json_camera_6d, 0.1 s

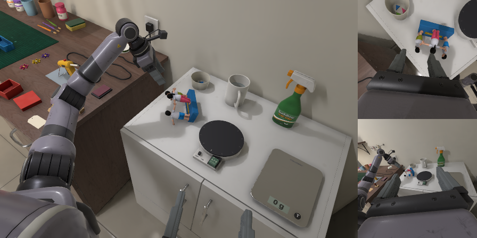R 52 144 367, 24 -65 72, 96 24 -11, 94. L -68 -163 881, 44 55 71, 11 75 -65, 57. Camera 683, 4 -67 -74
{"right": {"position": [0.052, 0.144, 0.367], "rotation": [0.100, -0.723, -0.684, 0.965, 0.238, -0.110], "gripper": 0.094}, "left": {"position": [-0.068, -0.163, 0.881], "rotation": [0.888, -0.371, -0.271, 0.114, 0.750, -0.652], "gripper": 0.057}}

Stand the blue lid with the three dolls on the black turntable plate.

{"right": {"position": [0.052, 0.144, 0.367], "rotation": [0.100, -0.722, -0.684, 0.965, 0.238, -0.110], "gripper": 0.094}, "left": {"position": [-0.033, -0.135, 0.863], "rotation": [0.893, -0.347, -0.285, 0.080, 0.747, -0.660], "gripper": 0.052}}
